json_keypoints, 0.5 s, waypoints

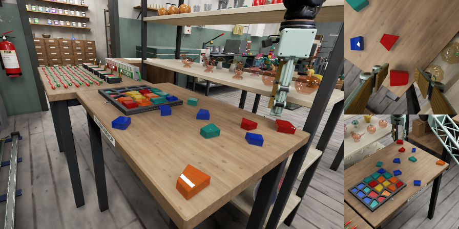R 1041 -388 882, 0 -2 -100, 86 51 -1, 75. Camera 384 -637 1073, 57 72 -38, 80 -60 6
{"arm": {"points": [1040.6, -385.8, 1001.7, 999.7, -412.5, 882.2, 1081.9, -364.3, 881.3]}}

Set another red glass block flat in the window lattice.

{"arm": {"points": [1061.3, -429.8, 992.8, 1024.9, -460.7, 872.8, 1104.7, -408.6, 873.0]}}
